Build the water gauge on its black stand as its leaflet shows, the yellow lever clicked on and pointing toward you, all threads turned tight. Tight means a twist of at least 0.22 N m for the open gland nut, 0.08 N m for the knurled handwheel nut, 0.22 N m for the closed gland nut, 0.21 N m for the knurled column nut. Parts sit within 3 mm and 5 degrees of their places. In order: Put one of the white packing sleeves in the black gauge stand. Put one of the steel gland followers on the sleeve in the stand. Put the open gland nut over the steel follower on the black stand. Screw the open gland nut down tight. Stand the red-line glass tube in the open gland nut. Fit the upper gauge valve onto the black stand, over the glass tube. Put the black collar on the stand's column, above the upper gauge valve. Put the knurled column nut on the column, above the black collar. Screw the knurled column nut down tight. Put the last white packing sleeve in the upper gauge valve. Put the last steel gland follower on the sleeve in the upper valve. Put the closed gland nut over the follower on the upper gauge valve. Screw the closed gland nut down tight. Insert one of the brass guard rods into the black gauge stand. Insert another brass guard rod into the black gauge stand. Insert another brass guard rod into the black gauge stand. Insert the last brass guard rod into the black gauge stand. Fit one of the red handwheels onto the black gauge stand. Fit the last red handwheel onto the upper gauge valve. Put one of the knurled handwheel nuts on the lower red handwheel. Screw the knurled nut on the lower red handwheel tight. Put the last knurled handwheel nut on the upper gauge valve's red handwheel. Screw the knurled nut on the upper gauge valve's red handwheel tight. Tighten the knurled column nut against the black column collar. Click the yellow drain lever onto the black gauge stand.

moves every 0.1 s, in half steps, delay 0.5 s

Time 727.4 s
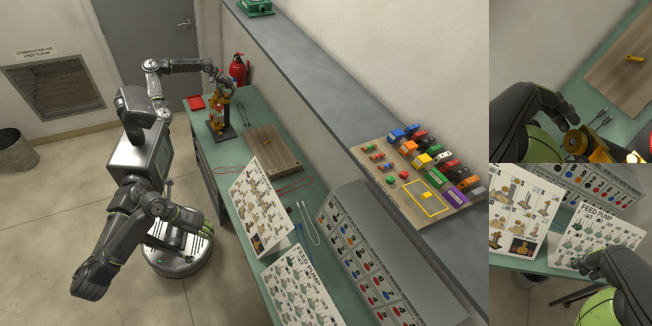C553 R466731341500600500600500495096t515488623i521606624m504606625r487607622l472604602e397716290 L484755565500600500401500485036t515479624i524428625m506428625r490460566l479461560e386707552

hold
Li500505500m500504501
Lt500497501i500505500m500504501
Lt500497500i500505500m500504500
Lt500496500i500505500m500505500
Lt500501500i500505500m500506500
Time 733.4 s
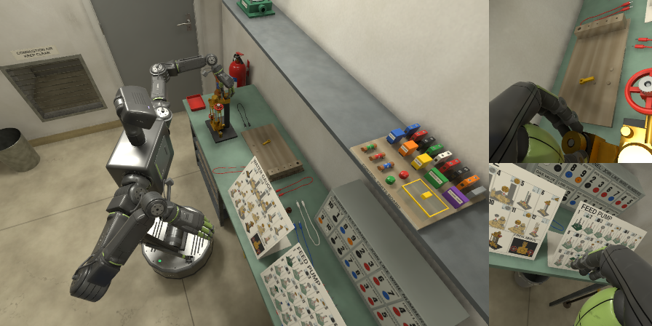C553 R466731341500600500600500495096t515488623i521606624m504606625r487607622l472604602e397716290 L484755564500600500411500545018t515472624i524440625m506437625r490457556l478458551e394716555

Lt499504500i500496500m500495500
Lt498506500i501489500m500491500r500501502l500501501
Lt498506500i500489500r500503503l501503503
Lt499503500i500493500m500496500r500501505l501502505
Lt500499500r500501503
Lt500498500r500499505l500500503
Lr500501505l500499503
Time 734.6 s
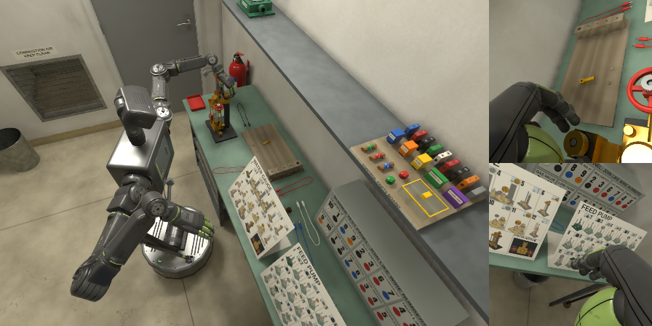C553 R466731341500600499600500495096t515488623i521606624m504606625r487607622l472604602e397716290 L484755565500600500411500545035t515479625i524428625m506428625r490459563l478461557e394716555

L497498501502440501500
L498496499500444500500
L499496497500466500500
L501498498500488500500
hold
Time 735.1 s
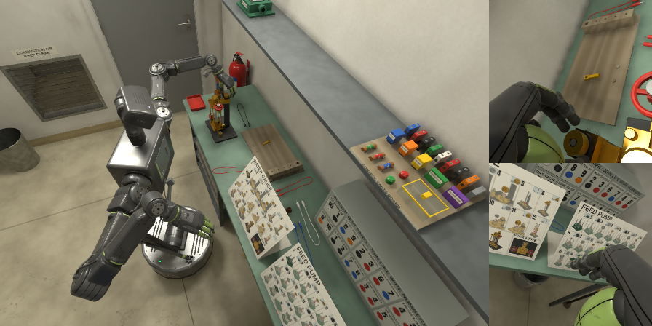C553 R467731341500600499600500495096t515488623i521606624m504606625r487607622l472604602e397716290 L484756565500600500404500528035t515479625i524428625m506428625r490460566l479461559e390714554

hold
hold
hold
Lt500494500i500504500m500505500
hold
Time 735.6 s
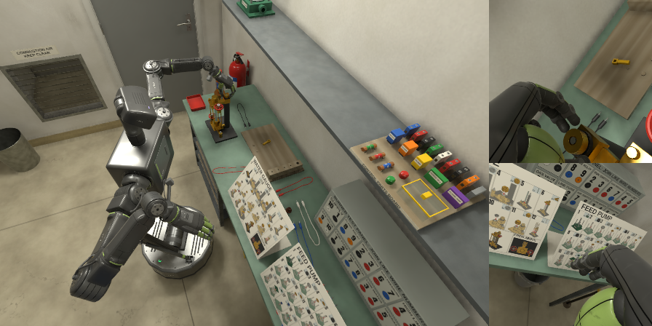C553 R466731341500600499600500495096t515488623i521606624m504606625r487607622l472604602e397716290 L484755565500600500400500502035t515479625i524428625m506428625r490460566l479461559e387710553

Li500504500m500505500
Lt500495500i500504500m500505500
Lt499500500i500504500m500505500
Li500504500m500505500
Li500505500m500501499
Lt500497499i499500500m500502499
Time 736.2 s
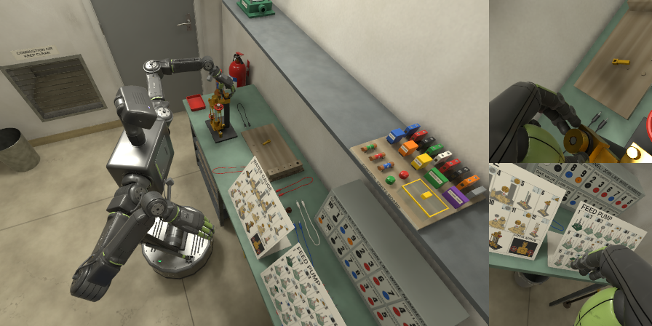C553 R466731341500600499600500495096t515488623i521606624m504606625r487607622l472604602e397716290 L484755565500600500400500502026t515474625i524432625m506433625r490460566l479461559e387710553

Lt501483496i499505498m500507497r500500499l500500499
Lt503473491i498510496m500512495r500500497l500500497
Lt503472490i499512496m500513495
Lr500500497
Lt502474491m499514494r500500497l501499498
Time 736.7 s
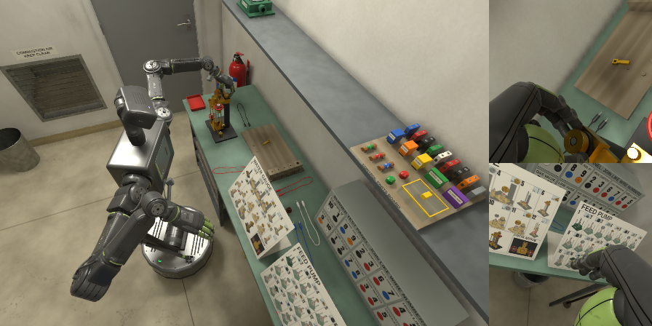C553 R466731341500600500600500495096t515488623i521606624m504606625r487607622l472604602e397716290 L484755565500600500400500502023t515474625i524436625m506436625r490460566l479461559e387710553

Ll501499498
Lr500500497l501499498
Lr500500497l500500498
hold
Lt503474491r500499497l500500498
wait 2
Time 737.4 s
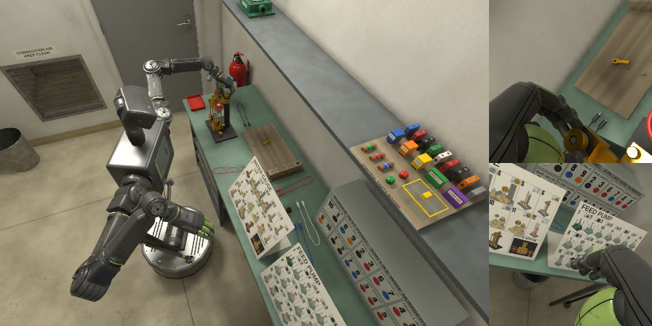C553 R466731341500600500600500495096t515488623i521606624m504606625r487607622l472604602e397716290 L484755565500600500400500502019t515471624i524437625m505437625r490460561l479460555e387710553

Lr499499499l500499499
L502498501
hold
Lt503473490i497512496m500514494r500499499
Lt504468487i497514495m500517492
L501498498500506500500t504464484i497516494m500518491r500498499
L501498498500514500500
L503498499500516500500t503468487i497515495m500517492
L501498498500516500500t503467486
L502498496500516500500t502465484i497517494m500518491
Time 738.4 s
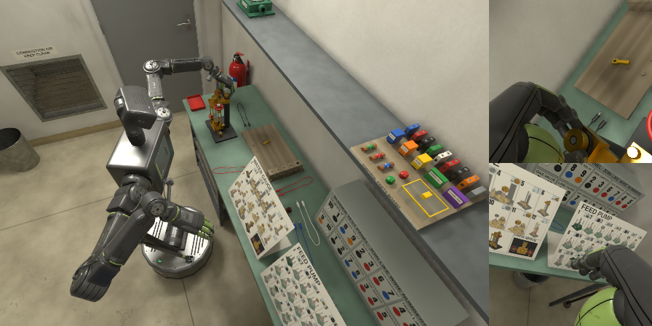C553 R466731341500600500600500495096t515488623i521606624m504606625r487607622l472604602e397716290 L484755565500600500400500502019t515471624i524437625m505437625r490458556l478459551e387710553

L502498496499516502500
L502498496499516502500m499518491
L500498496500516500500
L501498494500518500500t498465485
L502498496499518502500
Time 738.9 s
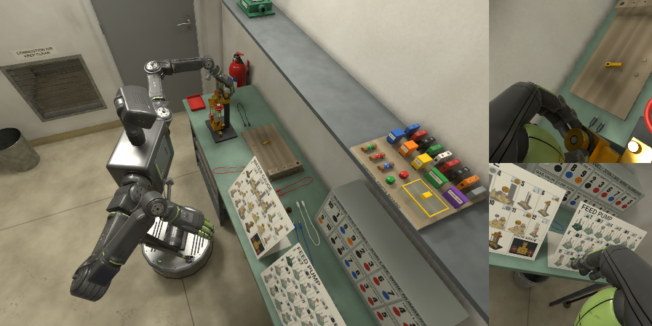C553 R466731341500600499600500495096t515488623i521606624m504606625r487607622l472604602e397716290 L484755566500600500401500514019t518471624i523436625m506437625r490457556l478459551e388712553

L502498496499516502500
L500498496500516500500t496466485
L500498496500518500500
L500498496500516500500t494465484m500516492
L501498494500510500500
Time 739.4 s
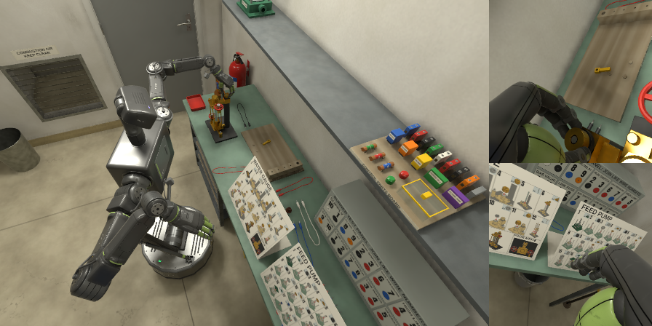C553 R466731341500600499600500495096t515488623i521606624m504606625r487607622l472604602e397716290 L484755566500600500404500529018t520471624i523436625m505438625r490457556l478459551e391714554

Lt492465484
hold
Lt491466484
hold
Lt490466484
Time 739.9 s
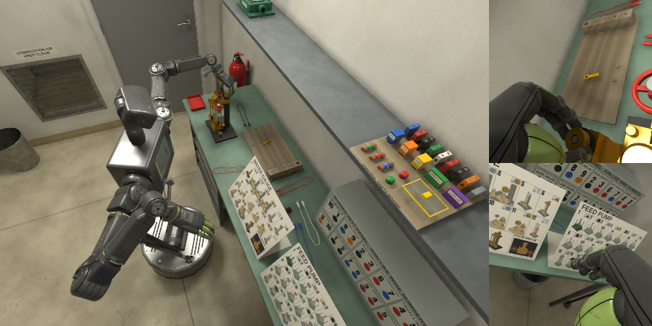C553 R466731341500600499600500495096t515488623i521606624m504606625r487607622l472604602e397716290 L484755566501600500409501541018t522471624i523436625m504439625r490457556l478459551e393716555

Lt496475490i499514495m501512494
Lt496491498i500505499m501504499
Lt500501500i500499500m500499500
Lt500503500i499497500m500496500
Lt500504500i499495500m499494500
Lt496507500i500491500m501489500r500502503l500501502
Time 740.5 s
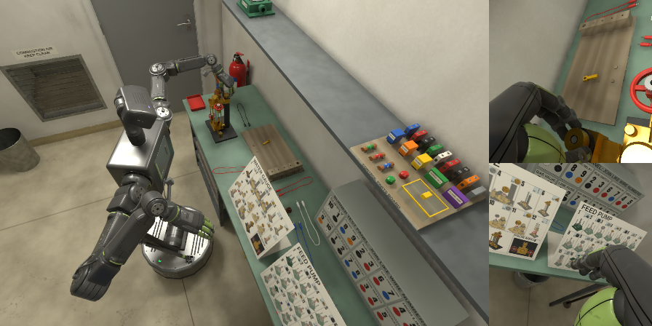C553 R466731341500600499600500495096t515488623i521606624m504606625r487607622l472604602e397716290 L484755566501600500409501542018t521471624i523436625m504439625r490457556l478459551e393716555

Lt494506500i501495500m502492500r500501503l500502505
Lt495503500r500502507l500501504
Lt497500500r500501503
Lm501500500r500500502l500500502
Lt499499500r500500502
hold
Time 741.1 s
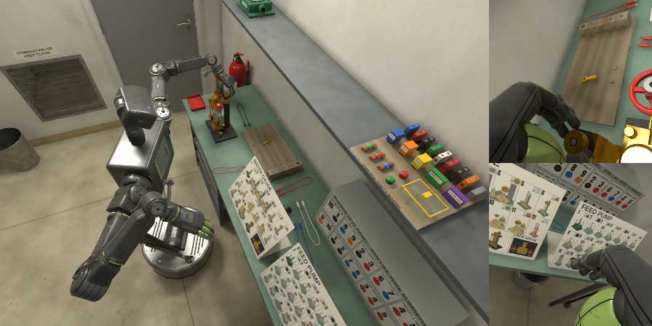C553 R466731341500600499600500495096t515488623i521606624m504606625r487607622l472604602e397716290 L484755565501600500409501542032t520477624i523429625m504431625r490458557l478459552e393716555

Ll501500502
L498498499500496500500r500500502
L498498499501476503500r500500502
L500498500501452503500l500500501
L501498498500442500500r500501501
L499496497501444498500r500501501l500501501
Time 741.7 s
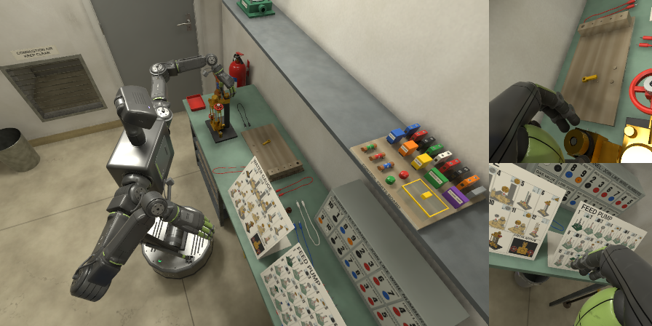C553 R466731341500600499600500495096t515488623i521606624m504606625r487607622l472604602e397716290 L484755565501600500409501542035t515478624i524428625m506428625r490459563l478460557e393716555

L499496497501466498500
hold
L501500498500498500500
hold
hold
